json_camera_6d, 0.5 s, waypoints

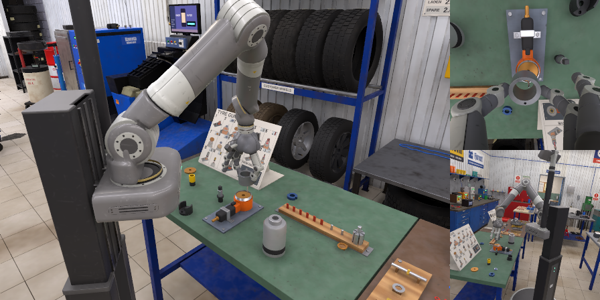R 82 91 1247, 3 91 41, -64 -30 71, 53, tips 0 -40 176, 30 95 176, 0 37 178, -30 95 176. Base. Camera 752, -2 -91 -40
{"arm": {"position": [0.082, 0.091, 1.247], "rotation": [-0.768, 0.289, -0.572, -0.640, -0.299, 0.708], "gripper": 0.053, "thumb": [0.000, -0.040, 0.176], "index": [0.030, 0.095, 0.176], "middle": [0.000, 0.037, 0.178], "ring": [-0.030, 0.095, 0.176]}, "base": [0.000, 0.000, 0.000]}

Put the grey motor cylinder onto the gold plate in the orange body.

{"arm": {"position": [0.071, 0.092, 1.251], "rotation": [-0.766, 0.288, -0.575, -0.642, -0.302, 0.704], "gripper": 0.039, "thumb": [0.000, -0.024, 0.173], "index": [0.030, 0.095, 0.177], "middle": [0.000, 0.013, 0.172], "ring": [-0.030, 0.096, 0.176]}, "base": [0.000, 0.000, 0.000]}
